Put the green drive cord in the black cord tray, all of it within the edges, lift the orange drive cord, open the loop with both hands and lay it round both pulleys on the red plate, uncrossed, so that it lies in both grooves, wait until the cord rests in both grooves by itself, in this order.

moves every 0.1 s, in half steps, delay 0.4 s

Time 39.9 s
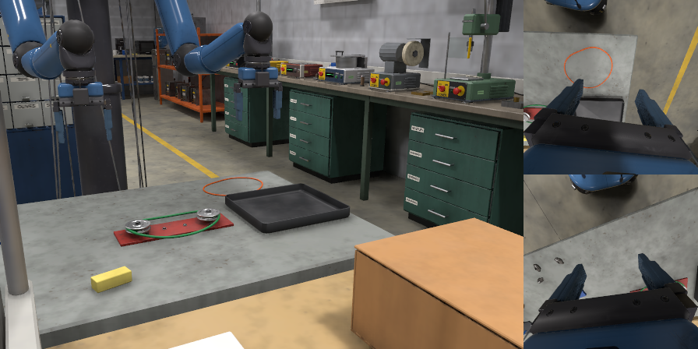C515 R394557535500600500595500531094e342514594 L495551576500600500595500531094e443516632

hold
B501500501
B504500503
L500500500 B509500506
B513500508
B517499511
B520499514
B524500516
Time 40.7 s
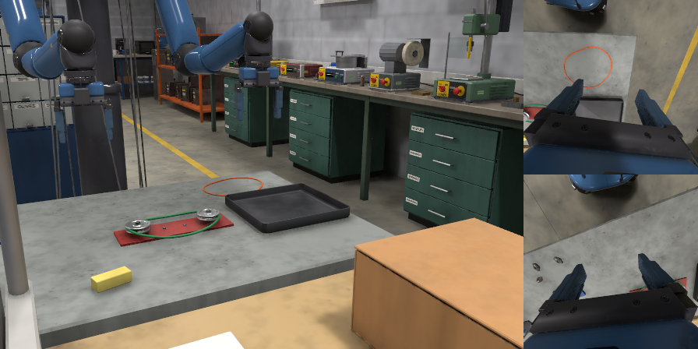C515 R395557535500600500595500532094e343514594 L496551577500600500595500532094e443516632

B527500517
B529500519
B531500521
B533500522
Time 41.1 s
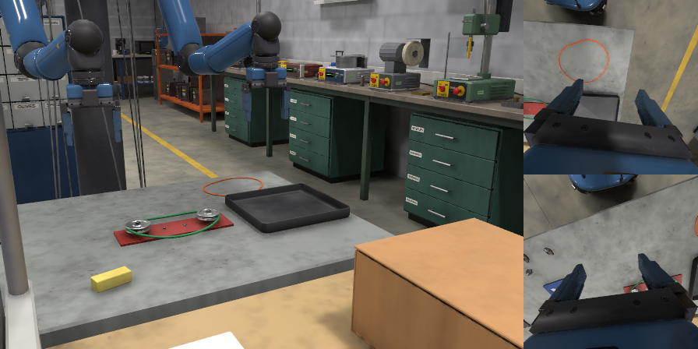C515 R402557528500600500594500535094e347514586 L501551574500600500593500536094e446516628

B534499523
B534499523
B534500523
B534500523
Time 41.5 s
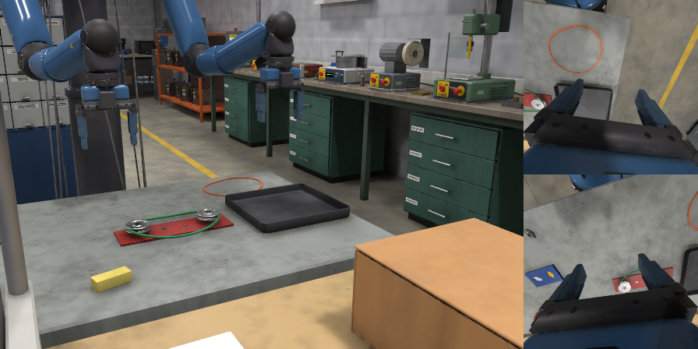C515 R415557519500600500591500541094e356514574 L511551570500600500591500541094e452516621

B532500522
B531500521
B529500519
B526499517
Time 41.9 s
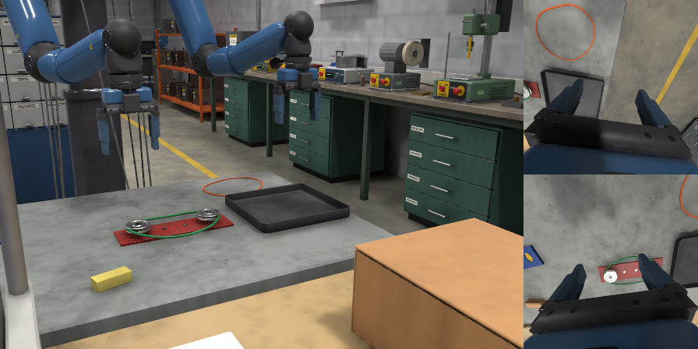C515 R429557508500600500588500547094e367514559 L521551566500600500588500547094e459516613

B523499515
B519500513
B516500511
B512500508
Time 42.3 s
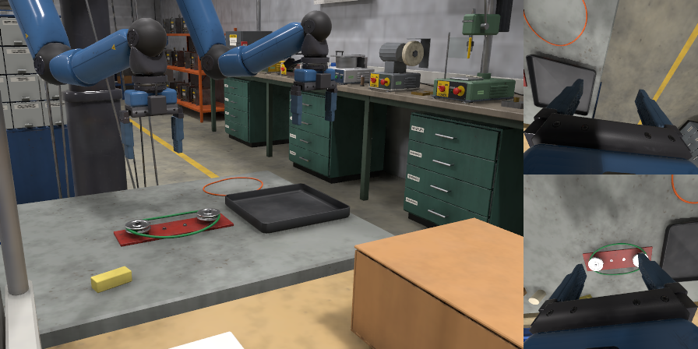C515 R443557500500600500585500553094e378514547 L532551564500600500585500553094e467516607

B508500506
hold
hold
hold
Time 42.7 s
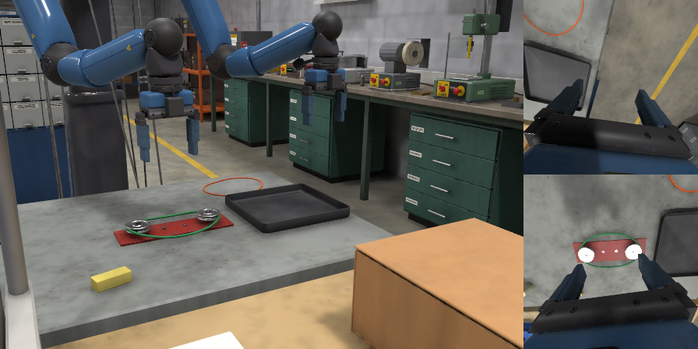C515 R452557496500600500583500556094e385514539 L537551563500600500583500556094e471516603

hold
hold
hold
R476510507500494500460 L479506484500508500460
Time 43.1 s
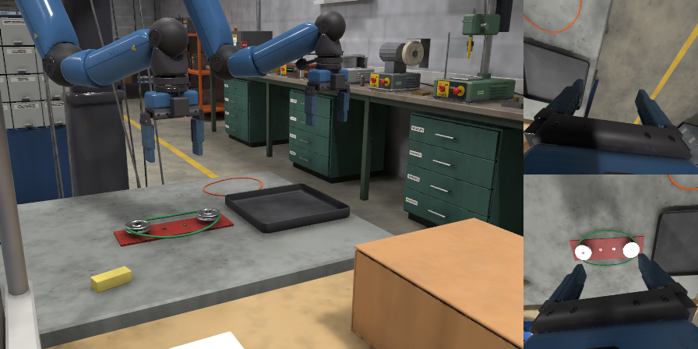C515 R453557496500600500582500557094e387514538 L539551563500600500582500557094e473516602

R448518519500486500460 L455512471500516500460
R421526528500480500460 L432516459500524500460
R405530531500478500500 L417518451500530500500
R399534534500476500460 L413520447500532500460
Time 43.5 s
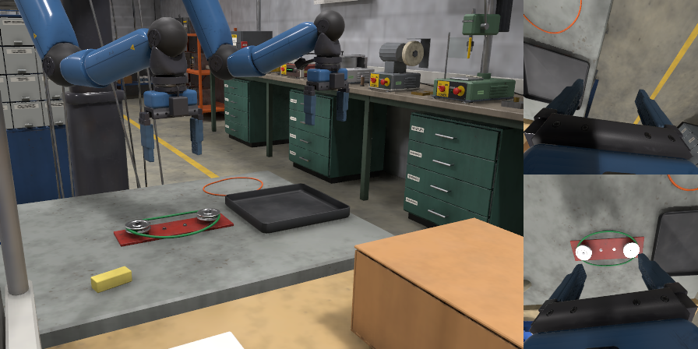C515 R453557496500600500582500557094e387514538 L538551563500600500583500556094e473516602

R402536535500476500460 L414522446500530500460
R404536534500476500465 L416524445498530501460
R404536534501476502500 L419524446498532501500
R404536534501476502500 L417524447500532500500
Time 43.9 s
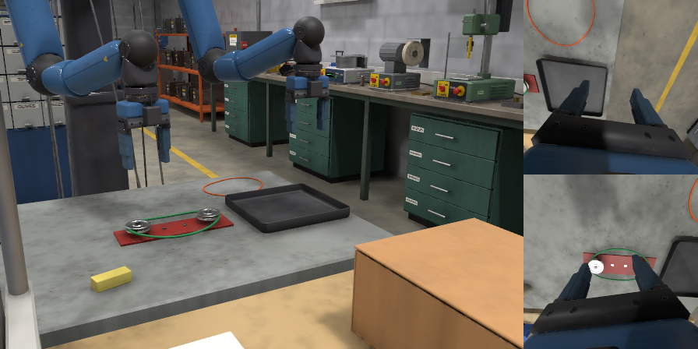C515 R435564502500600500573500569067e373520545 L523556553500600500592500539067e465518602

R406534533498476501500 L414522446500532500500
R421526528498480501500 L414522446498530501500
R441520521500486500500 L414522446499530503500
R469512511500492500500 L417522447499532503500
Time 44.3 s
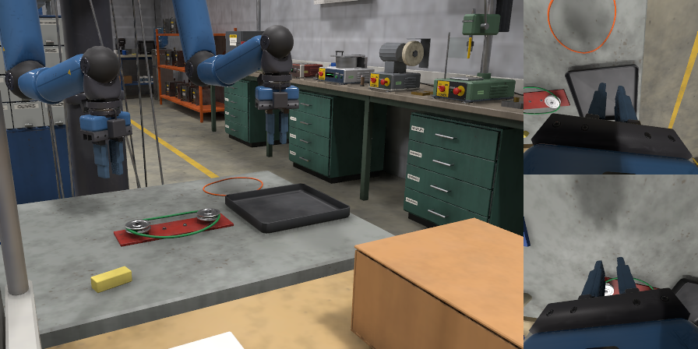C515 R413572509500600500558500581025e354523558 L504561541500600500599500516020e457520602

L419522446498532501500
R502500499 L418524444498530501500
L418522444500530500500
L416522445500532500500
